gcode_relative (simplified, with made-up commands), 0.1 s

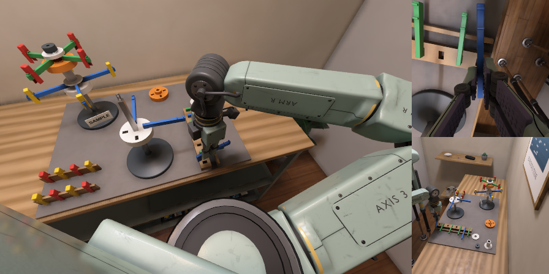R 479 106 107, 1 0 -100, -68 -73 -1, 7. Base. Camera 225 24 538, 56 19 -81, 33 -95 0

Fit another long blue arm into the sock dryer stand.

G91 G1 X-11.7 Y11.9 Z12.6 A0.1 B0.0 C9.4 S0.1
